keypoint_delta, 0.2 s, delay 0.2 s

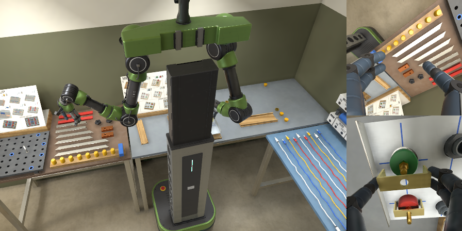R 224 1296 1365, 0 100 0, -98 0 -22, 79, tips 0 -48 145, 12 47 147, -12 48 147. L -607 1044 1096, 0 100 0, -88 0 47, 64, tips 0 41 145, 12 -40 146, -12 -40 146. Base. Camera 1423, -1 68 73, 100 2 0

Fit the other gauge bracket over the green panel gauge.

R504503489484499497512499505t500518499i500486499m500486500 L500500500496500502504500498t500500500i500500500m500500500 B500500500
